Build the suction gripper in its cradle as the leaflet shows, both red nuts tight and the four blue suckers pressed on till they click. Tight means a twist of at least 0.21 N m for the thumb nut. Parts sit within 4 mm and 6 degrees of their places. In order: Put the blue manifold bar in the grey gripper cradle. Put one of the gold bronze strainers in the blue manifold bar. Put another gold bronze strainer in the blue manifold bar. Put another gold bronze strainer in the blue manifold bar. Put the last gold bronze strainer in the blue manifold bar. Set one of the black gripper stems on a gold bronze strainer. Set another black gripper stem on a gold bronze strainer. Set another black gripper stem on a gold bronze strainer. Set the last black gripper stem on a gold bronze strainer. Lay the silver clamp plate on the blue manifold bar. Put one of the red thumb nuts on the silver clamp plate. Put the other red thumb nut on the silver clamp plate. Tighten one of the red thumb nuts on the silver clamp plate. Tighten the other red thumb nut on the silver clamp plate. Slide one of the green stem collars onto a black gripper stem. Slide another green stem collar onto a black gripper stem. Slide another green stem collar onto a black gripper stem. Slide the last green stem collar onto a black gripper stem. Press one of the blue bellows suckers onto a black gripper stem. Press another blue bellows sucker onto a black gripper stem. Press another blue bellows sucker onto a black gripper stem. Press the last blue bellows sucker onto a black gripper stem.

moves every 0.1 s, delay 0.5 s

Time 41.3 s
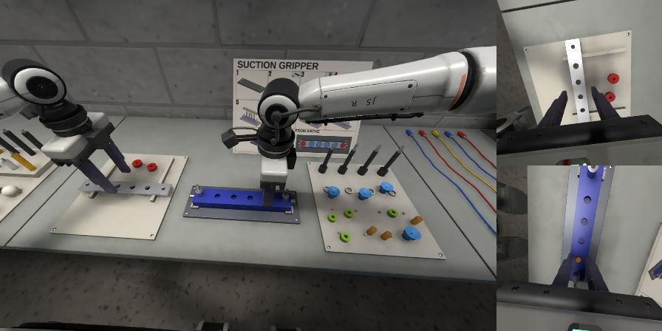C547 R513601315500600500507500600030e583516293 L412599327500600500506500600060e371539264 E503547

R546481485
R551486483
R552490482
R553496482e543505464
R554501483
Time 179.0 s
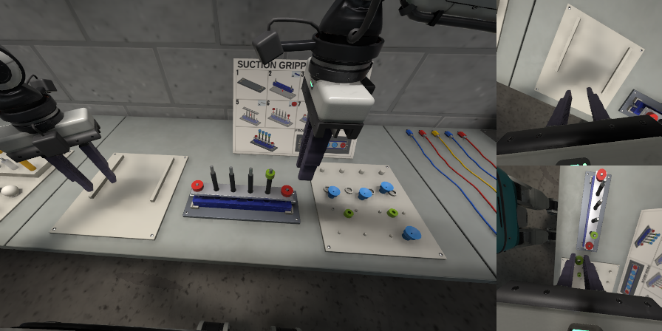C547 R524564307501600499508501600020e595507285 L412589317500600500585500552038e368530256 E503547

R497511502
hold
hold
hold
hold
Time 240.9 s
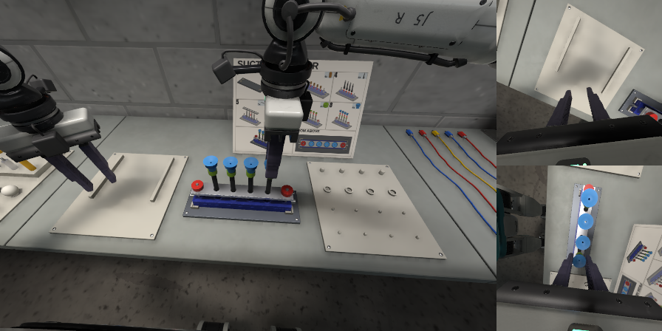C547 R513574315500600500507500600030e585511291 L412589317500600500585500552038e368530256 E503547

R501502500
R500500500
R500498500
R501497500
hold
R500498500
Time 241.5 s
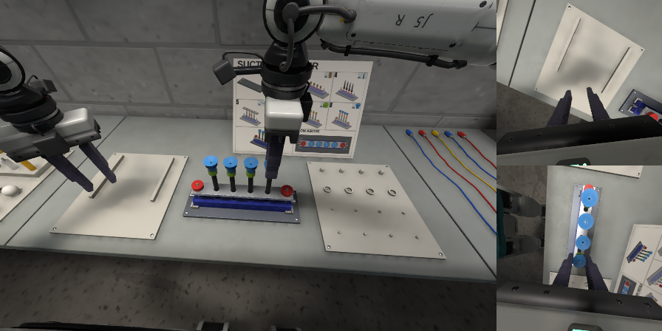C547 R513574315499600500507500600030e585511291 L412589317500600500585500552038e368530256 E503547

hold
R500498500500500500518
hold
hold
hold
hold
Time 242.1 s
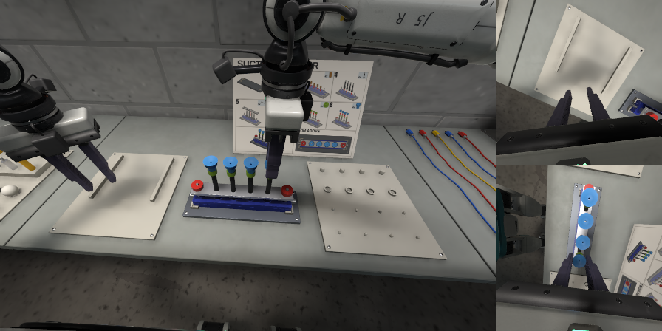C547 R513574315500600500507500600030e585511291 L412589317500600500585500552038e368530256 E503547

R500500500
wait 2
R500489500
R500478500
R500470499
R501467499
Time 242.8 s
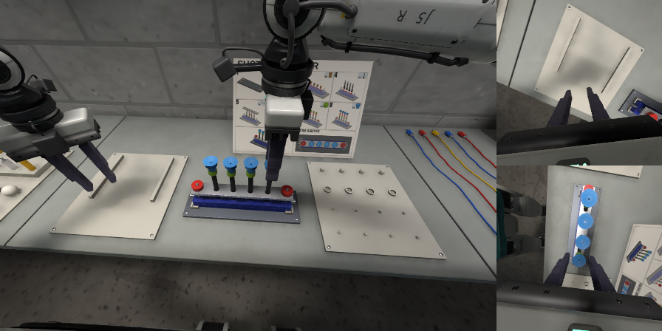C547 R513573315500600500507500600048e585510291 L412589317500600500585500552038e368530256 E503547

R506470494
R514476487
R525482476e525489485
R533489469
R532499470
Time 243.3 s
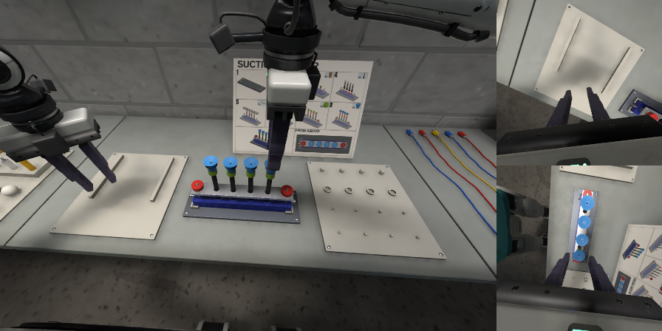C547 R513563315499600500507500600048e584507290 L412589317500600500585500552038e368530256 E503547

R525509476
R515514486499500499500
R506514494
R501509498
hold
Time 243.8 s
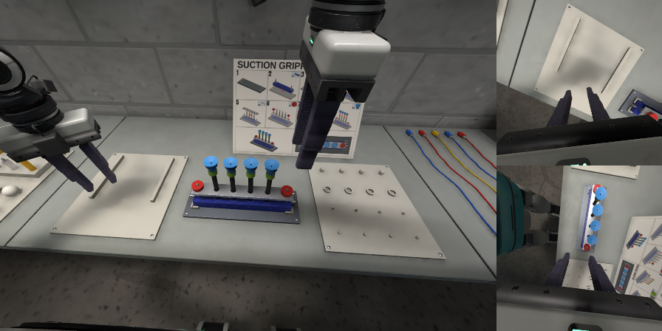C547 R525553304499600501507499600048e594502283 L412589317500600500585500552038e368531256 E503547

hold
hold
hold
hold
hold
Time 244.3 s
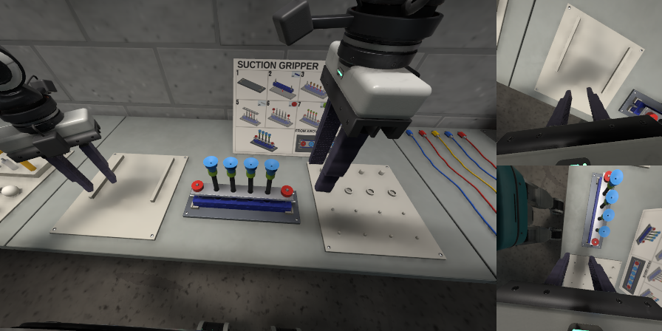C547 R531558299500600500507500600048e602505279 L412589317500600500585500552038e368531256 E503547

hold
hold
hold
hold
hold
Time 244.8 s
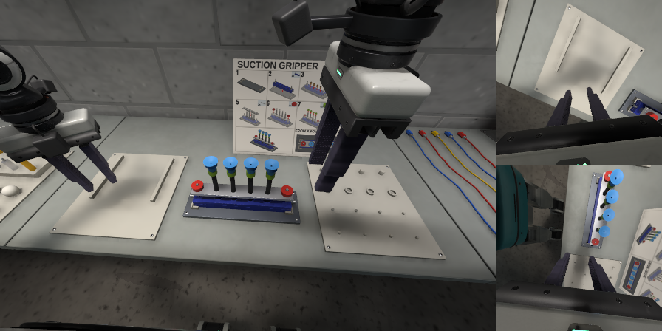C547 R531558299500600500507500600048e602505280 L412589317500600500585500552038e368531256 E503547

hold
hold
hold
hold
hold
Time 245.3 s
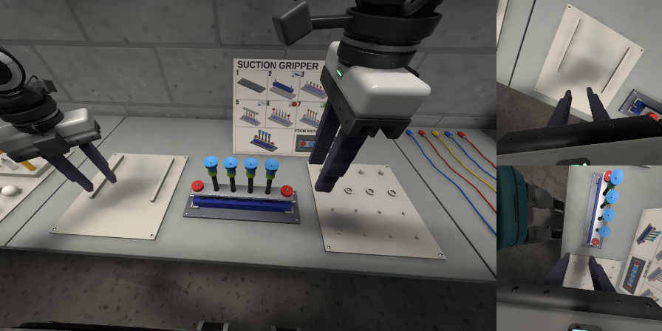C547 R531558299500600500507500600048e602505280 L412589317500600500585500552038e368531256 E503547

done
